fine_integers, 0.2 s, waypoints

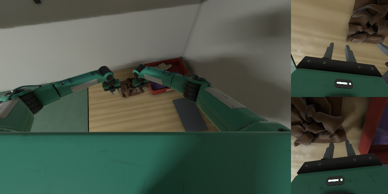R 638 36 49, 0 0 -100, 42 -91 0, 36. L 577 223 93, 1 -5 -100, 24 -97 5, 37. Base. Head 0 60. Camera 124 2 816, 50 0 -87, 0 -100 0
63786,3602,4874,30669,6716,26,3634,57666,22308,9339,30700,3795,38,3674,0,0,0,-9,10462

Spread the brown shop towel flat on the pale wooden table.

63774,3781,3882,30679,6558,22,3634,57675,22280,9355,30707,3783,38,3674,9,-17,-4,6,10464
